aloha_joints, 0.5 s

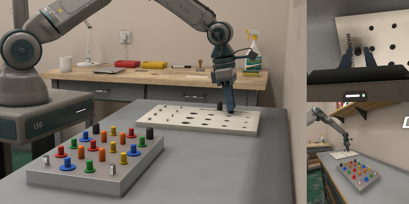R joints -49 51 -34 83 32 45 -2, 622 292 39, 18 3 -98, 15 -99 0, 31. Torso joints 515. Camera 941 -878 315, -44 87 -22, 89 45 0
[-0.863, 0.888, -0.587, 1.451, 0.556, 0.788, -0.027, 0.28, 0.515]

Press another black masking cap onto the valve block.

[-0.865, 0.882, -0.590, 1.451, 0.553, 0.794, -0.025, 0.00, 0.515]
